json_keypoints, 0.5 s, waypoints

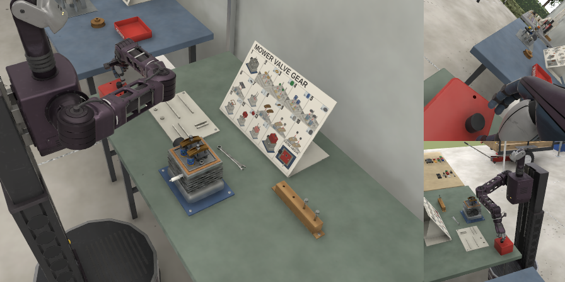R 334 313 116, 1 -1 -100, 0 100 -1, 38, tips 13 14 105, 20 65 105, 5 65 105, -9 33 56, -18 33 50. Base. Camera -35 -1000 1080, 37 61 -70, 86 -51 1
{"arm": {"points": [333.3, 314.1, 236.5, 334.0, 284.5, 116.6, 333.8, 342.5, 116.3], "thumb": [12.7, 14.0, 104.7], "index": [19.7, 64.6, 105.3], "middle": [5.1, 64.6, 105.4], "ring": [-8.6, 33.5, 55.6], "little": [-18.1, 32.7, 50.1]}, "base": [0.0, 0.0, 0.000]}

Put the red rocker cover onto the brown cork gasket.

{"arm": {"points": [326.0, 314.2, 206.7, 327.0, 285.4, 86.7, 326.8, 343.5, 86.8], "thumb": [12.7, 13.9, 104.7], "index": [19.6, 64.6, 105.3], "middle": [5.1, 65.1, 105.4], "ring": [-8.6, 33.3, 54.8], "little": [-17.9, 32.6, 50.1]}, "base": [0.1, 0.0, 0.001]}
